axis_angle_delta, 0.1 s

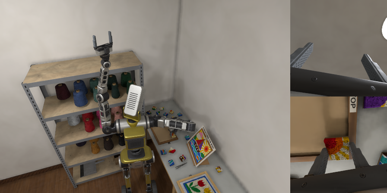R 145 -429 50, 0 0 -100, 30 -95 0, 48. L 111 142 1155, -8 -5 100, -58 81 -1, 110. Base. Camera -1085 62 1473, 81 -13 -58, -18 -98 -3

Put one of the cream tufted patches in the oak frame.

right position: 0.0 0.0 -0.7; rotation: -0.06 -0.29 -0.96 0.2; gripper: 4.3
left position: 0.0 0.0 0.0
base: 0.0 0.0 0.0
